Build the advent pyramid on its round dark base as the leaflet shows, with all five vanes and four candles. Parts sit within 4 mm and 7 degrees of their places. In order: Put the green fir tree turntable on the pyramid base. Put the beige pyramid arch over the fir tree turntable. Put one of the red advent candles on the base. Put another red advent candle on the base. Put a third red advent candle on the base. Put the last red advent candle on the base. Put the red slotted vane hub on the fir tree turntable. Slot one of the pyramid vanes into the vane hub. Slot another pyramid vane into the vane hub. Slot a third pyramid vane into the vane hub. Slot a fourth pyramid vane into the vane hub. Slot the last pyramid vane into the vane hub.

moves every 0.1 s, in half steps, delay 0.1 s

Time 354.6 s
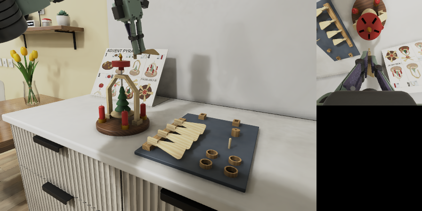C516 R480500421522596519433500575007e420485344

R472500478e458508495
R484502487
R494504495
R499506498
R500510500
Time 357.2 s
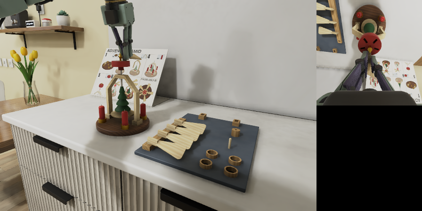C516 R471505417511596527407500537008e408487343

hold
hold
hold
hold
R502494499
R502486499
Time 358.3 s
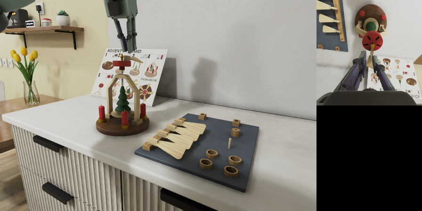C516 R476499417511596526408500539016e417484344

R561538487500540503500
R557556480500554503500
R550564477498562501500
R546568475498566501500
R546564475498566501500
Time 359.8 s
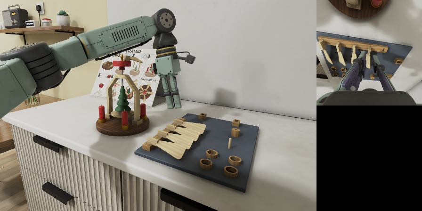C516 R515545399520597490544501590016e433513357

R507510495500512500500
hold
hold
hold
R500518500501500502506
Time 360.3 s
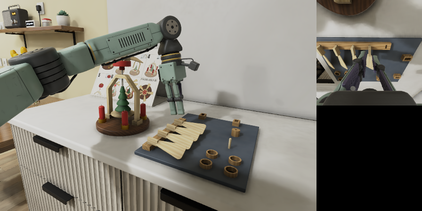C516 R517547398519598488551501586016e434514357

R501536502
R501544502
R501534502502500499500
R500520500
hold
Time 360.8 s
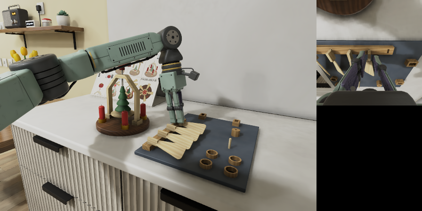C516 R517555398518598489551500586022e432518358

hold
hold
R500500500500500500478
hold
hold
hold
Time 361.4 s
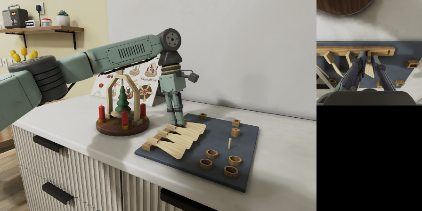C516 R517556399518598489551500586012e432518358

hold
hold
hold
hold
R500494500
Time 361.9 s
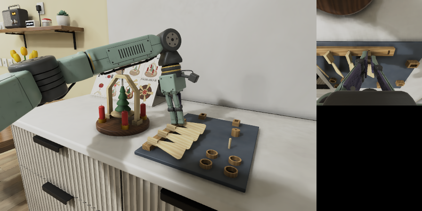C516 R517556399518598489551500586007e432518358

R502486499
R502472499
R502456499
R496438501500496500500
R485426503499490498500
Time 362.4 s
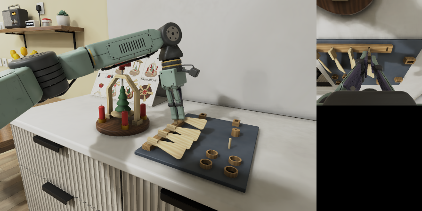C516 R517548398518598489551500586007e434514357

R469414507498484497500
R450406513498478497500
R439402518499472496500
R437400517498470494500
R437402517498472497500
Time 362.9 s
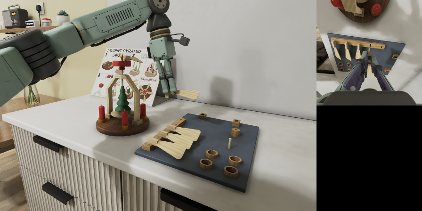C516 R506524401524597492533500594007e427502353

R438404519498472497500
R439416521499476496500
R443430523499482496500
R453452520499488498500
R470474516
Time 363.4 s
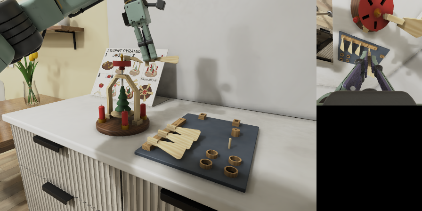C516 R490502407529596496512500599007e425491348

R482490510
hold
hold
hold
hold
hold
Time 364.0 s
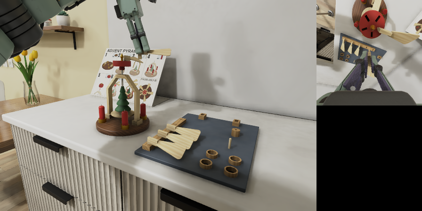C516 R486500408529596496511500599007e426490348

R501500502
hold
hold
hold
R481502508
R463502516
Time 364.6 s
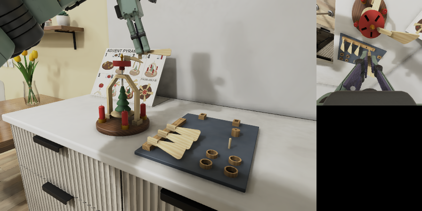C516 R486500409529596496511500599007e427490348

R453500516
R455500509
R471500503
R484502501
R497504500
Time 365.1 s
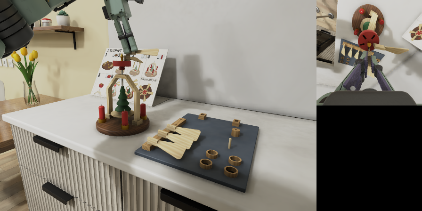C516 R476500412529596496511500599007e421491348

R500508500
R500512500
R499514498
R500510500
R500504500
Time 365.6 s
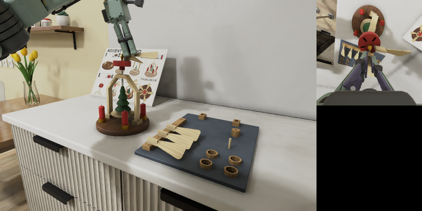C516 R476503411529596496511500599007e419492348

hold
hold
R499502498
R499506496500498500500
R498508497500488500500
R496508498500474500500
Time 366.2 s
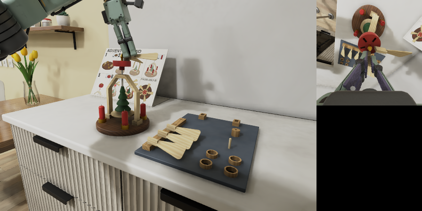C516 R476504411529596497510500600007e416493348

R498504504500458500500
R498502511502446499500
R498500514502442499500
R496500512500442500500
R494500512500440500500
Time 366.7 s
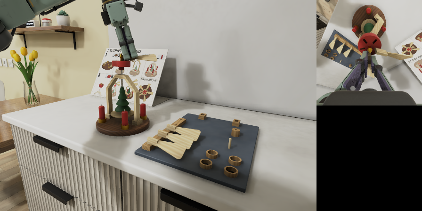C516 R475505413527596510467500594007e409492346

R492500513500440500500
R489498512500440500500
R491498511500440500500
R491500508500440500500
R490500507502446499500e499490496
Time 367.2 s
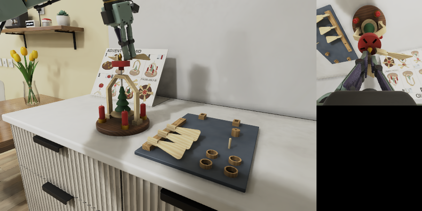C516 R473505416518596522422500562007e408487343

R492500506500458500500e503502500
R493500505500472500500e506510508
R498500501501486502500e505510507
hold
hold
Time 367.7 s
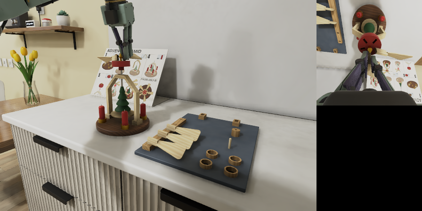C516 R471505417511596527407499538007e408489344

hold
R498500501499500498510
R498500501499500498509
hold
hold
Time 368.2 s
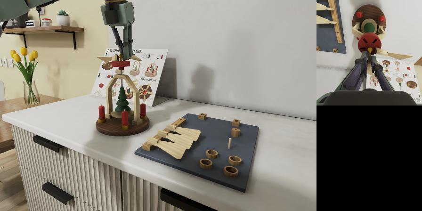C516 R471505417511596527407500538014e408489344

hold
hold
hold
R500494500
R502486499
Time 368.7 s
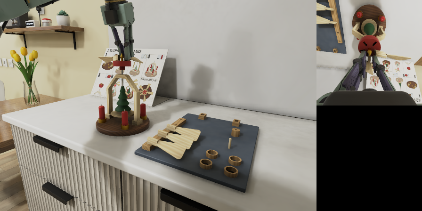C516 R471504417511596527407500538016e408489344

R509476499
R517470500
R533476499501504502500
R548490496501510502500
R556516486500526503500
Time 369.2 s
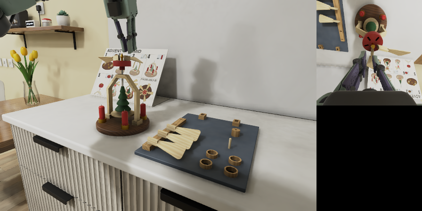C516 R476499417511596527408500540016e417486344

R554538477498540501500
R549556468498554501500
R543564463500562503500
R537568459500566503500
R539568458497568502500
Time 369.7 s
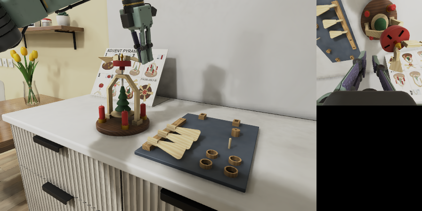C516 R489511409519596519434498575016e414495349

R539566458497568502500
R539566458497568502500
R539568458498568504500
R537568459498566504500
R539568458497566502500
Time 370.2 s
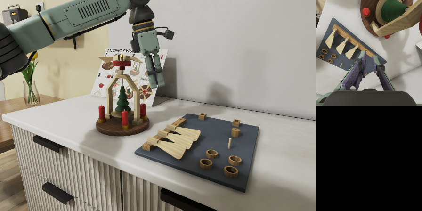C516 R500529398523597504491498600016e415507354

R537566459497566502500
R534564462500562503500
R530554467500554503500
R522538475498538501500
R514524485498524501500
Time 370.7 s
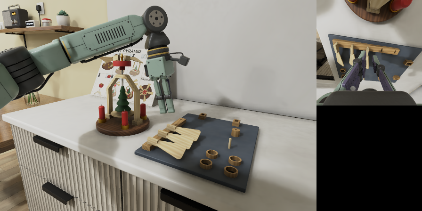C516 R509545388519598491544500590016e421516357

R505512494500512500500
hold
hold
hold
R500518500498500501506
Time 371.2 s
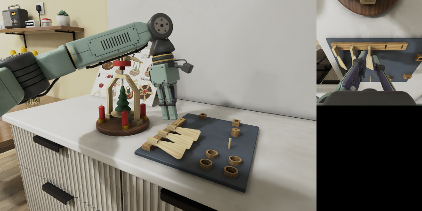C516 R510547387518598489551500586016e421517357

R500536500
R500542500
R500534500
R500520500
hold
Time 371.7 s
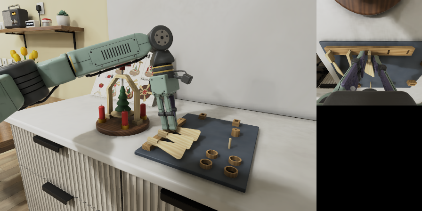C516 R510556387518598488551501586022e420521358

hold
hold
hold
R500500500500498500478
hold
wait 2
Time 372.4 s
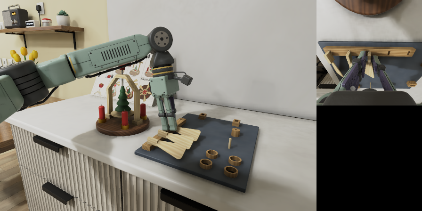C516 R510556387518598489550501586011e420521358

hold
hold
R500498500
R502490499
R502480499
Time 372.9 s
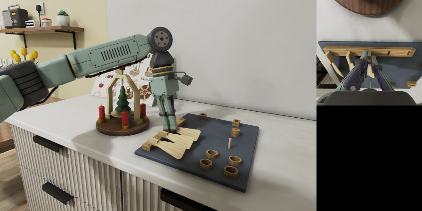C516 R510556387518598488550501586007e420521358

R502464499
R500448500
R494432509499494498500e507456493
R484420519499488498500e497440485
R469412529499480496500
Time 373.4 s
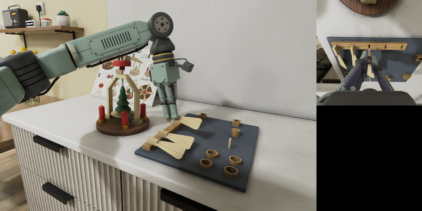C516 R509542388519598489548501588007e422511356

R459404539499474496500
R453400545498472494500
R453400545498472494500
R452402546499470496500
R453408545499472496500
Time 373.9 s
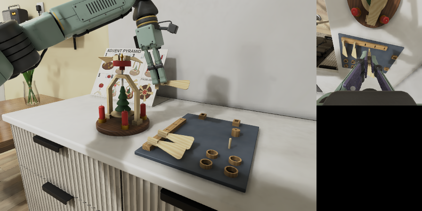C516 R498517399526596492526501597007e421498351

R454422542500478497500
R455440536500486497500
R465464527502492499500
R477482516
R489494508
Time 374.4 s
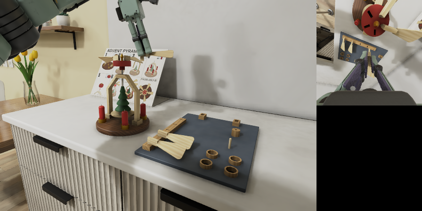C516 R487501407530595496511501599007e424491348

hold
hold
hold
R484502511498498501500
R465502520
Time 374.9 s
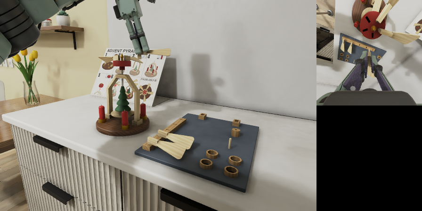C516 R485500409529596497511500599007e425490348

R457500518
R458500510
R471500503
R486502500
R497504500
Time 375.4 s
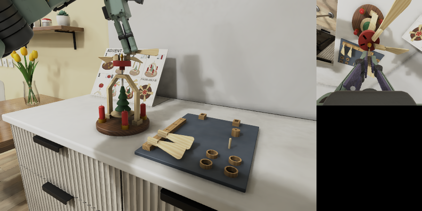C516 R476500412529596496510501599007e421490348

R500508500
R500512500
R498514501
R500510500
hold
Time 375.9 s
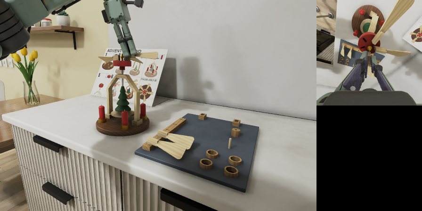C516 R476503412529596496510501599007e419492348

hold
hold
R498502497
R498504494500498500500
R498508494500490500500
R497510495500478500500
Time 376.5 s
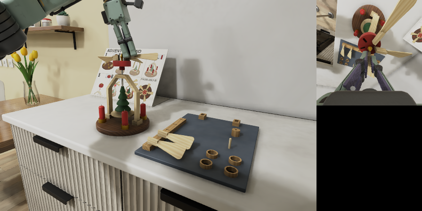C516 R476504411529596497507501600007e416493348

R497506502500462500500
R497502509500448500500
R496500512500442500500
R495500513500440500500
R495500513500440500500
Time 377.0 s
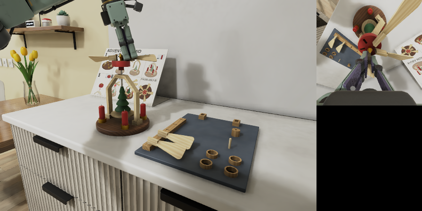C516 R475505412527596509467501594007e410492347

R494500512500440500500
R491500511500438500500
R490500510502440499500
R490500510501440502500e500494497
R490498507501442502500e504500502
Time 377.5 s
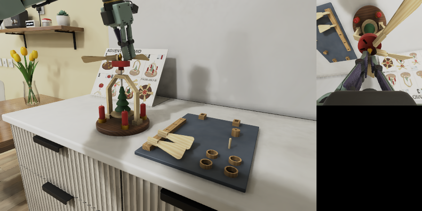C516 R472505416517596523419500558007e407488344

R493500505500456500500
R495500503500472500500
R497500502500486500500
hold
hold
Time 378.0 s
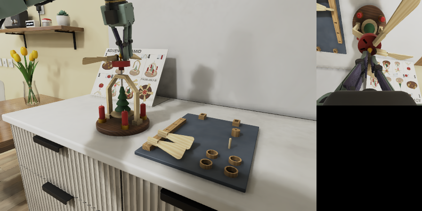C516 R471505417511596527407500538007e408487344

R500500500500500500510
R500500500500500500509
hold
hold
hold
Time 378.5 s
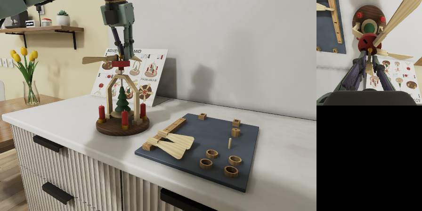C516 R471505417511596527407500538016e408487344

hold
R500494500
R502486499
R507474500
R517470500500502500500
R532478497500504500500
